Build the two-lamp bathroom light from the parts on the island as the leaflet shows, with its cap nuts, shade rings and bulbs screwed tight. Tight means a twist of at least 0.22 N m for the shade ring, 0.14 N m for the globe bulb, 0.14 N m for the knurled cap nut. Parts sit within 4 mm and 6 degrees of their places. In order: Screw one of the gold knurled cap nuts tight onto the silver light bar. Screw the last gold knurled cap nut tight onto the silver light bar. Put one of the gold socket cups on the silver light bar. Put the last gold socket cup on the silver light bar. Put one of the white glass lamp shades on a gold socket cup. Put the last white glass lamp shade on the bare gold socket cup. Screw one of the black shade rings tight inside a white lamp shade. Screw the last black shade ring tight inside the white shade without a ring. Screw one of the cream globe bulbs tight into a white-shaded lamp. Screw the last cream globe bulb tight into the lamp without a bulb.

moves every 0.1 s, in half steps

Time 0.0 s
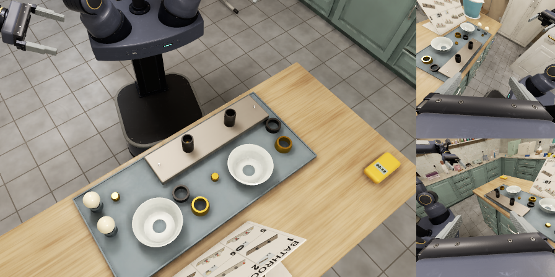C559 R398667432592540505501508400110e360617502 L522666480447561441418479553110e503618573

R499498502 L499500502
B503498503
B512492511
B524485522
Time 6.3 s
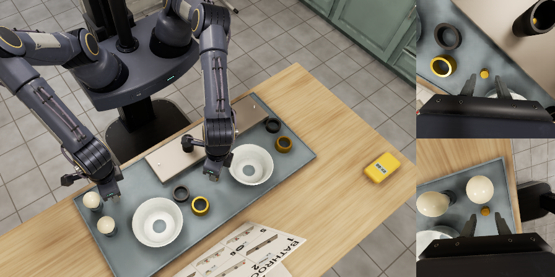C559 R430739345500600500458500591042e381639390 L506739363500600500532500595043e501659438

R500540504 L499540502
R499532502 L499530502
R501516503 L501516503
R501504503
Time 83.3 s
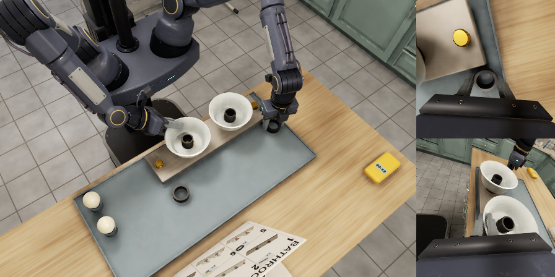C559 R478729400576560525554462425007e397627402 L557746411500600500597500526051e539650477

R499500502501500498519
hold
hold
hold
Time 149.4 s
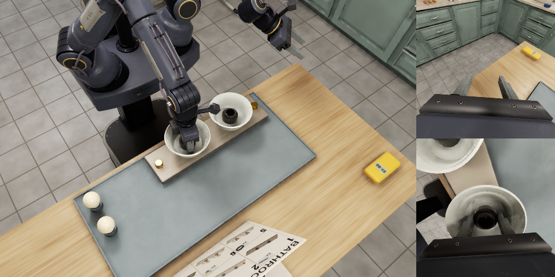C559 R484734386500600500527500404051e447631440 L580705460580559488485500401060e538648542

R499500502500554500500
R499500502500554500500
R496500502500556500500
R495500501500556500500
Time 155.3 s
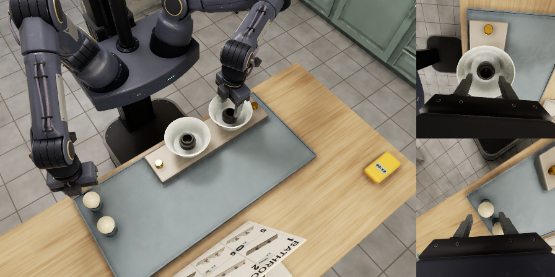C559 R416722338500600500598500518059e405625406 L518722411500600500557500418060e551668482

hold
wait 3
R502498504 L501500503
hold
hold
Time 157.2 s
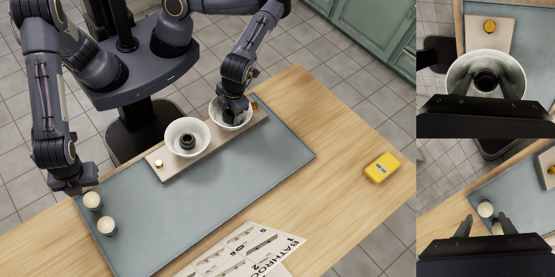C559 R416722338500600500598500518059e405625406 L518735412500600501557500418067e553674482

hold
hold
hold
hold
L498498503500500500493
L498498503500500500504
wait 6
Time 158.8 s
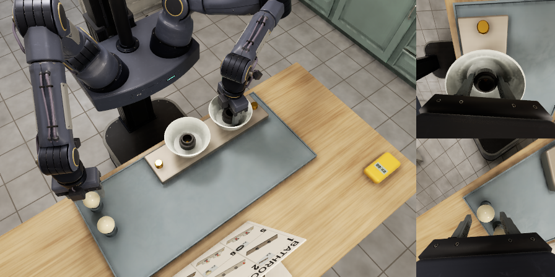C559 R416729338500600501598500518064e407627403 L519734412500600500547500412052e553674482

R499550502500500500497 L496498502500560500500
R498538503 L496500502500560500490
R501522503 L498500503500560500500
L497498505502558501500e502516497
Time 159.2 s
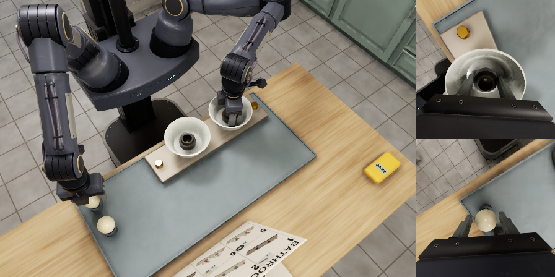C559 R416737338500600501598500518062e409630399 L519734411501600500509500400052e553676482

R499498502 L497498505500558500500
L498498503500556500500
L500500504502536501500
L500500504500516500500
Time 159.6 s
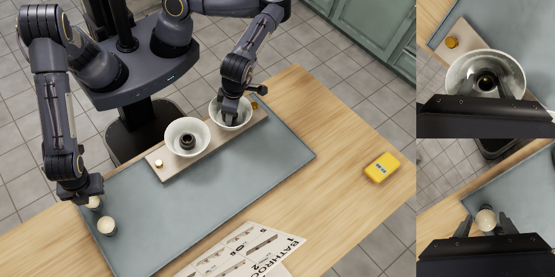C559 R416737338500600501598500518061e409630400 L519734411500600500477500403051e553678481

L498500503500508500500
R499498502498500499480 L497500505500506500504
hold
hold
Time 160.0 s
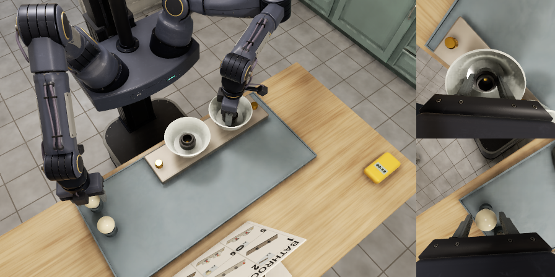C559 R416737338500600500598500518061e408630400 L519734411501600500476500403051e553678481

hold
hold
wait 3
R501500503500500500495 L497500505502506501514
L497500505502504501509
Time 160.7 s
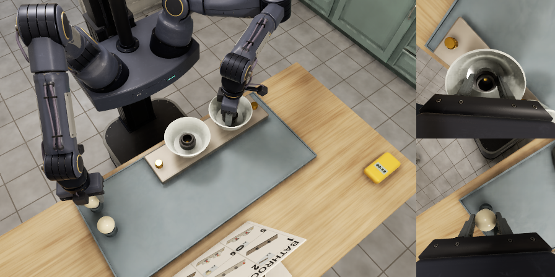C559 R416737338500600500598500518045e408630400 L519734411501600500476500403051e554678481

hold
R499500502500500500500
hold
hold
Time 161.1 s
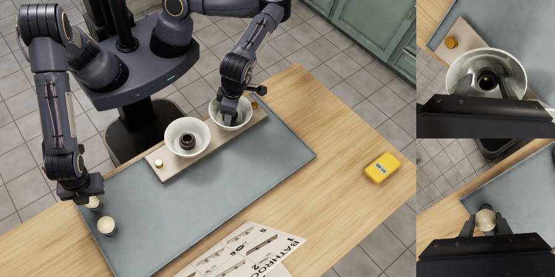C559 R416737338500600500598500518045e409630400 L518734412500600500475500403060e554678481

R499488502 L500488500500502500500
R499470502 L500472500e498492499
R501450503 L501454503e496484500
R502438504500498500500 L501442503e493474500
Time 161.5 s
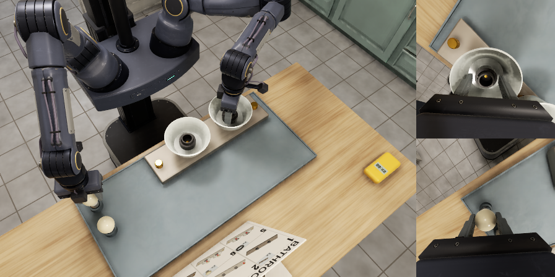C559 R416732338500600500598500518045e407628402 L518729412500600500474500403060e553676482

R517434515500480500500 L513442506498502496500e495470509
R540440531500454500500 L538448511494502487500e500470523
R564448548500424500500 L567456520490504478500e505470545
R578456557500404500500 L589460526485506470500e507468562
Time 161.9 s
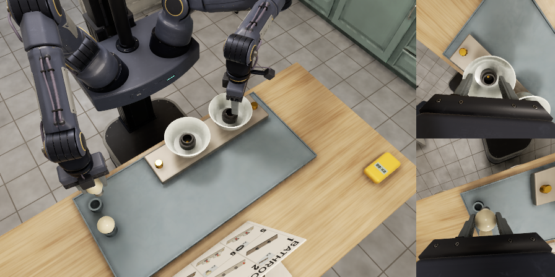C559 R423720344500600500588500547045e404622410 L526719414508600496472499404060e553670487

R586462562500392500500 L605462531484508465500e505466576
R587470565500392500500 L610466531484508465500e503472579
R589474566500390500500 L611470533485508463500e502480581
R589476566500390500500 L611474533483508462500e501486580
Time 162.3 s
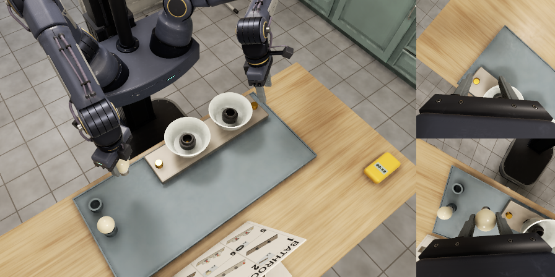C559 R442713357500600500528500596045e402620415 L549712420533593484466496406060e554664503

R587478565500392500500 L610476531485506463500e498490576
R587482565500392500500 L610478531486506461500e496496575
R589484566500392500500 L609480533486506461500e495502574
R591484567500388500500 L612482535486506461500e494508571
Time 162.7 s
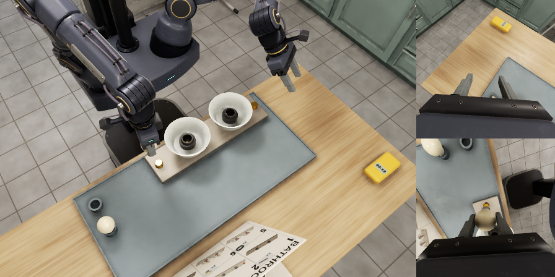C559 R461709370499600500451500587045e405620416 L572707426555579473460496408060e553662520

R591486567501390498500 L607488532486506461500e496514565
R590490564501392498500 L599496530487506464500e496522556
R591490567501390498500 L580504525490504470500e499526544
R587492565500392500500 L551514517494502480500e503526523
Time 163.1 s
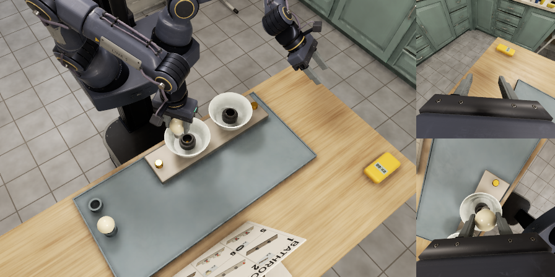C559 R480707384500600500403500526045e413622414 L593707433571560464456499410060e552666532

R587494565500390500500 L525514508496500488500
R589498566501390498500 L508508502
R591502567501390498500
R589506566501388498500
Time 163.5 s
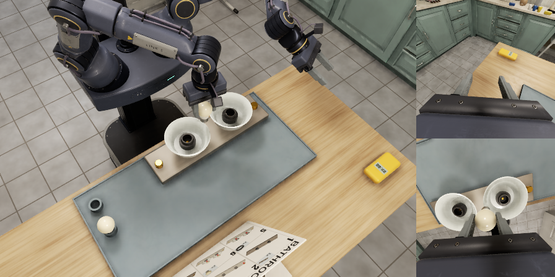C559 R500707398499600500415500448045e425627412 L597709434574556463456500410060e552669533

R583512560501394498500
R579520559501398498500
R563526547498418499500
R536526529499452497500e538522507
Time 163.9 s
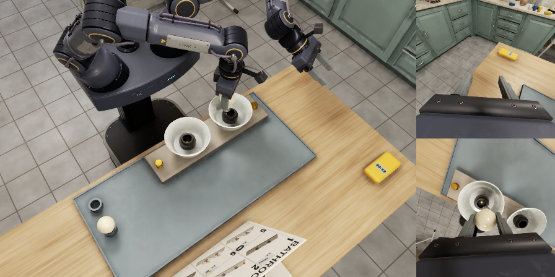C559 R516711410499600500469500405045e439636412 L597709434574556463456500410060e552669533

R513520513501478498500
R502510504
R499504502500498500500
hold
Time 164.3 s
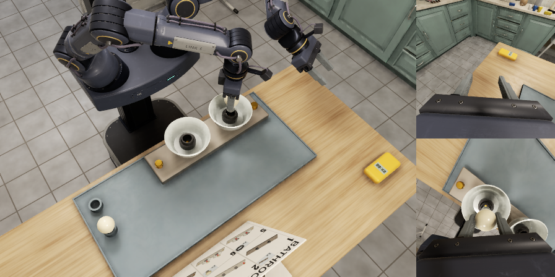C559 R518714411500600500479500402045e442637412 L597709434574556463456500410060e552669533

hold
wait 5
R496498500 L496496500
R494498499
hold
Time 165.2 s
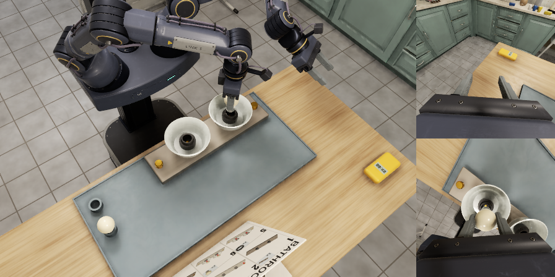C559 R518714411500600500479500402045e442637412 L597709434574556463456500410060e552668533

hold
hold
R498506499
R498516499
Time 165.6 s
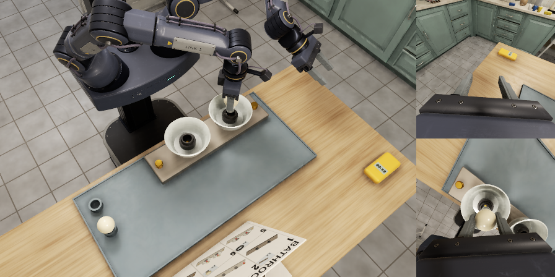C559 R518715411500600500479500402045e442637412 L597709434574556463456500410060e552668533

R496522500
R496520500
R496516500
R497512501
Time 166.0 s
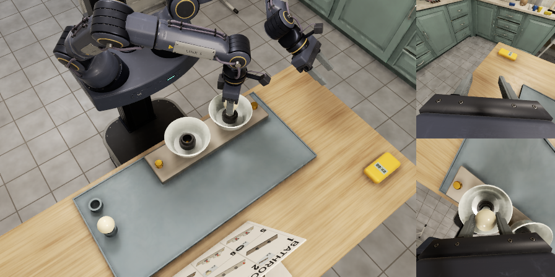C559 R518719411500600500479500402045e442638411 L597709434574556463456500410060e552668533

R496508500
hold
hold
R494502499500544500500
R494502499500590500500
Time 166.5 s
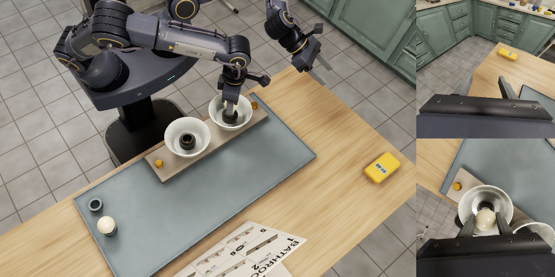C559 R518719411500600500468500405045e443638412 L597709434574556463456500410060e552668533

R494502499500614500500
R494502499500616500500
R492502498499616502500
R492502498500618500500
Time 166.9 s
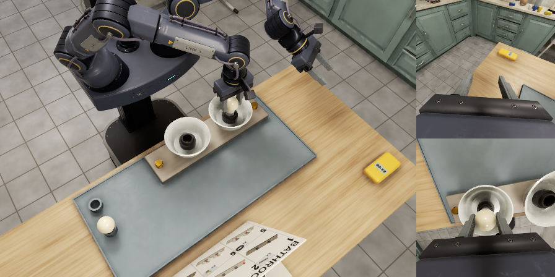C559 R518719411501600500409500458045e443635417 L597709434574556463456500410060e553668533

R492502498500616500500
R492500498502616501500e511492535
R491500499502616501500
R491500499499616502500
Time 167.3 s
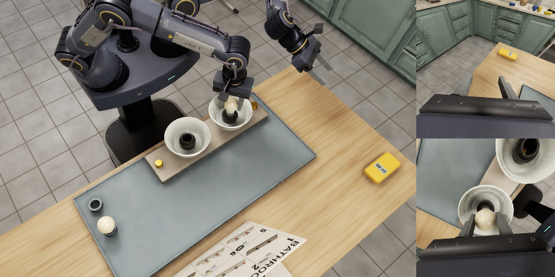C559 R518719411501600500408501539045e445633424 L597709434574556463456500410060e553668533

R491500499499620502500
R491500499501618503500
R490500501501616503500
R490500501501618503500
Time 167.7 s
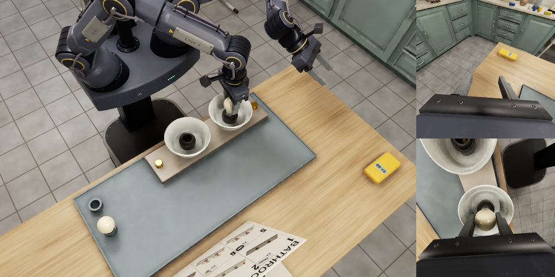C559 R518720411501600500458500591045e446632430 L597709434574556463456500410060e552668533

R490498501501616503500
R492498502502618501500e517504538
R492498502502616501500
R492498502502616501500
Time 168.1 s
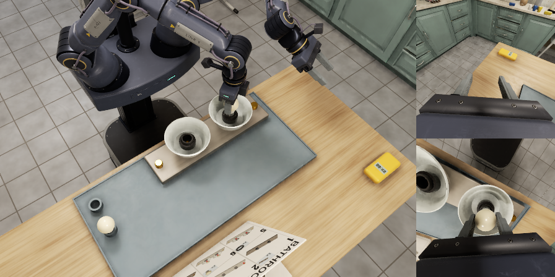C559 R518720411501600499548500588045e449632438 L597709434574556463456500410060e552668533

R492498502502618501500
R493498503502618501500
R493498503502616501500
R495498501502618501500e519514537
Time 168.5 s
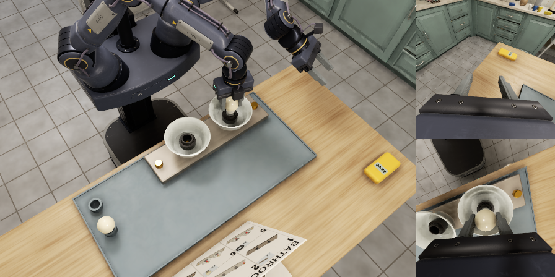C559 R518720411500600500597500523045e452634445 L597709433574556463456500410060e552668533

R495498501500616500500
R495498501500616500500
R495498501500618500500
R496498500500616500500
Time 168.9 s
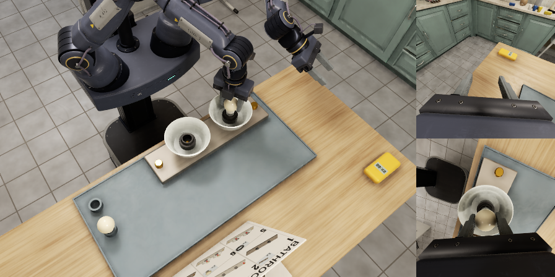C559 R518720411500600500583500444045e455636452 L597709434574556463456500410060e552668533

R496498500500618500500
R496498500500616500500
R494498499499616502500e520526533
R494498499499618502500
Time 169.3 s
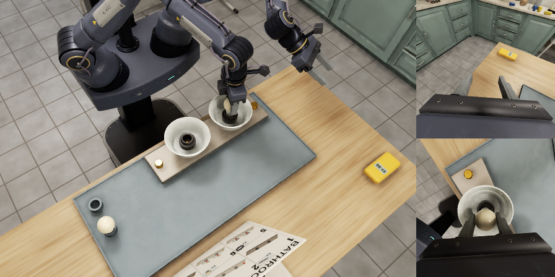C559 R518720411501600500524500403045e458640458 L597709434574556463456500410060e552668533

R494498499500618500500
R494498499500608500514
R494498499500568500510
R494498499500528500500
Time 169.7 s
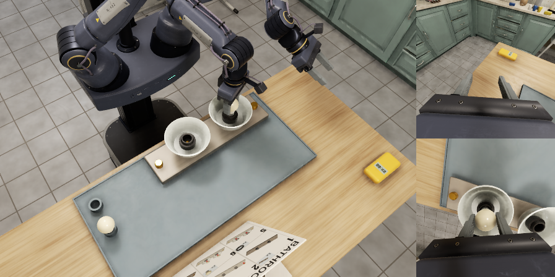C559 R518720411501600500446500416045e460644462 L597709434574556463456500410060e553668533

hold
hold
hold
R499498502500492500500
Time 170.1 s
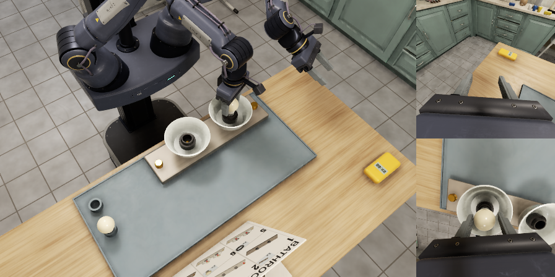C559 R518720411500600500444500417055e461644462 L597709433574556463456500410060e553668533

R497498501500454500500e500498493 L497498501
R497498501500414500500
R498498503500394500500
R498496503500386500500
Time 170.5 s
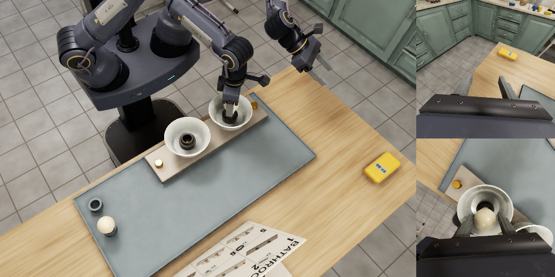C559 R518720411500600500491500400055e459642460 L597709434574556463456500410060e553668533

R496498502500384500500
R497498501500386500500
R497498501500384500500e489486472
R497498501500384500500
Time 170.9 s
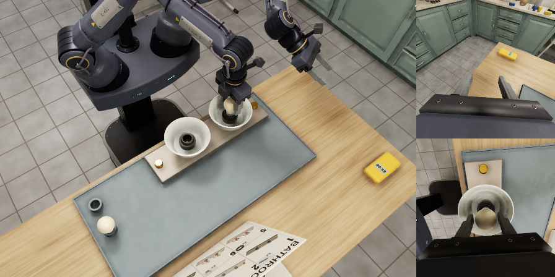C559 R518720411500600500560500420055e456638453 L597709434574556463456500410060e553668533

R495498501500386500500
R495498501500386500500
R496498500500384500500
R496498500500382500500
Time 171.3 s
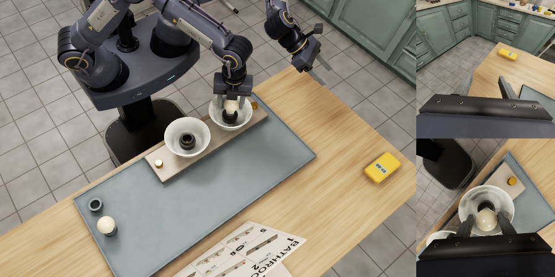C559 R518720411500600500600500502055e453634447 L597709434574556463456500410060e553668533

R496498500500386500500e491494469
R497498501500384500500
R497500501500384500500
R496498500500386500500
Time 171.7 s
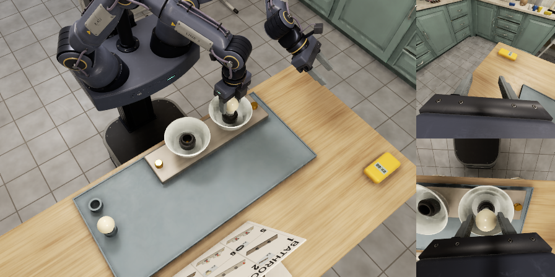C559 R518720411500600500566500576055e450633440 L597709434574556463456500410060e553668533

R496498500502386501500
R497498501502386501500
R498498499500386500500e494502471
R497498501500384500500
